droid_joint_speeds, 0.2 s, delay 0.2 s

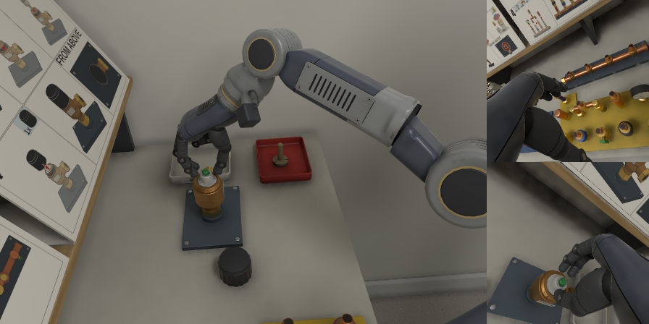R joints 16 32 41 80 -1 -71 -33, 483 -522 133, 1 -1 -100, 90 -43 2, 24, tips 15 28 124, 24 67 125, 7 68 125, -10 43 56, -22 42 51. L joints -71 35 31 104 -40 -98 21, 425 -52 263, 0 0 -100, -100 0 0, 96, tips 15 12 123, 21 -106 124, 4 -106 125, -13 -107 122, -28 -104 102. Torso joints 672. Base. Camera 582 4 591, -23 -73 -65, -94 35 -6

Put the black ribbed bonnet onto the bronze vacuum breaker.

[-0.03, -0.01, -0.21, 0.05, 0.18, -0.52, -0.52, 0.25, 0.000, -0.013, 0.000, -0.005, 0.009, 0.002, 0.000, 0.008, 0.000, 0.000, 0.000, 0.014, 0.004, -0.007, 0.021, 0.00, 0.00, 0.00, 0.00, 0.00, 0.00, 0.00, 0.00, 0.000, 0.000, 0.000, 0.000, 0.000, 0.000, 0.000, 0.000, 0.000, 0.000, 0.000, 0.000, 0.000, 0.000, 0.000, 0.000, 0.000, 0.000, 0.00]
